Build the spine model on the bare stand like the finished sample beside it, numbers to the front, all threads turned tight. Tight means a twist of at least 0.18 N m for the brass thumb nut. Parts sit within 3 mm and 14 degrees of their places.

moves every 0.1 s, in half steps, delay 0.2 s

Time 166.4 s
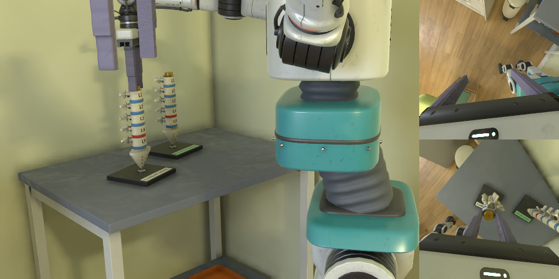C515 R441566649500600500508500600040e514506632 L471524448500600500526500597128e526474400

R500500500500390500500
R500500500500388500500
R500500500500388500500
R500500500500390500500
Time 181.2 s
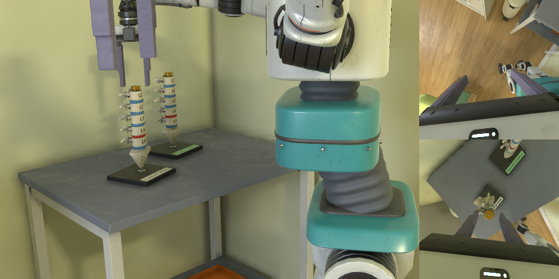C515 R441563649500600500600500496060e514504632 L471524448500600500526500597128e526474400

R473460405500450500500
R469472389500448500500
R469484384501448498500
R469494389500450500500
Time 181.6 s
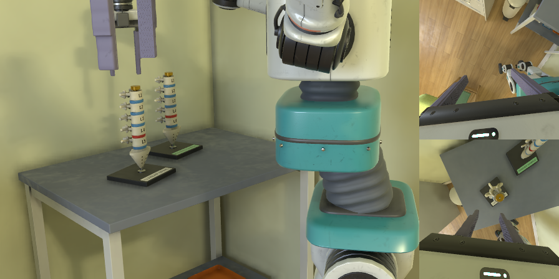C515 R436553632499600500596501528060e511499627 L471524448500600500526500597128e526474400

R470504397498452499500
R478514420498458499500
R488520450500468500500
R494516478499482502500
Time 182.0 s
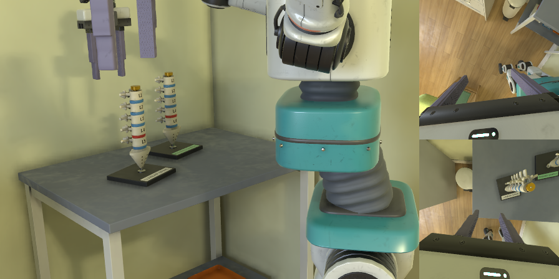C515 R430552608500600500578500562060e504498616 L471524448500600500526500597128e526474400

R496508494499494502500
hold
hold
hold
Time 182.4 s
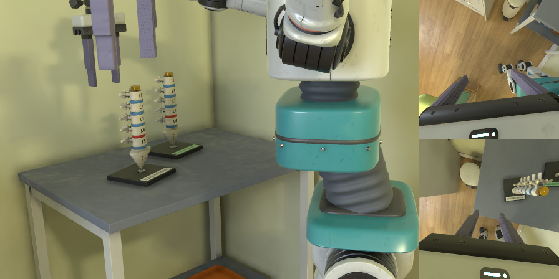C515 R428555603500600500570500571060e502500613 L471524448500600500526500597128e526474400

hold
hold
hold
hold
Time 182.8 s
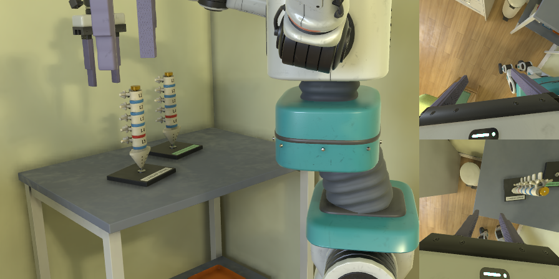C515 R428555603500600500570500571060e502500613 L471524448500600500526500597128e526474400

hold
hold
hold
hold
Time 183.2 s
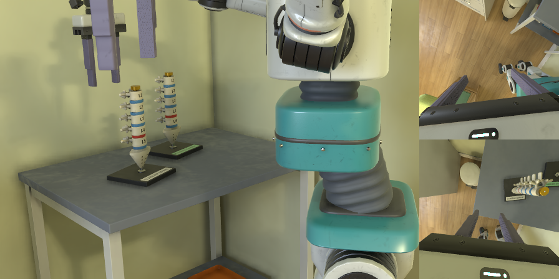C515 R428555603500600500570500571060e502500613 L471524448500600500526500597128e526474400

done
